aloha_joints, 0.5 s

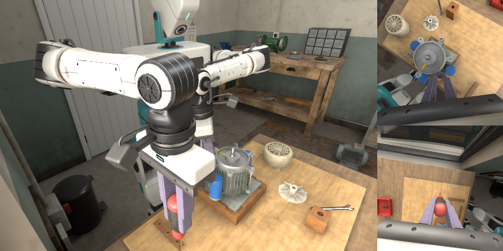R joints 118 33 -118 59 -64 92 101, 580 -302 260, 0 0 -100, -98 -17 0, 28. L joints 102 -10 -93 72 98 -99 -46, 417 -79 186, 5 20 -98, 79 -61 -8, 18. Torso joints 388. Base. Camera 806 -425 597, -72 49 -49, 57 82 -2
[1.777, -0.182, -1.625, 1.264, 1.715, -1.736, -0.801, 0.14, 2.053, 0.568, -2.059, 1.027, -1.118, 1.605, 1.765, 0.22, 0.388, 0.000, 0.000, 0.000]

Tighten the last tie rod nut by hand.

[1.821, -0.186, -1.678, 1.264, 1.775, -1.692, 0.287, 0.14, 2.054, 0.568, -2.059, 1.029, -1.118, 1.605, 1.766, 0.00, 0.388, 0.000, 0.000, 0.000]
